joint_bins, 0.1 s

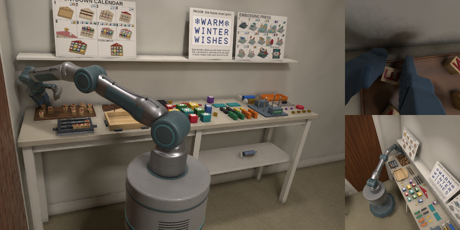R joints -55 66 38 -38 63 -101, 623 595 39, 60 -11 -79, -18 -98 0, 23. Torso joints 39. Base. Camera -867 211 609, 90 -21 -38, -19 -98 9

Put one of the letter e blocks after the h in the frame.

128 125 128 131 130 132 54 128 128 128 128
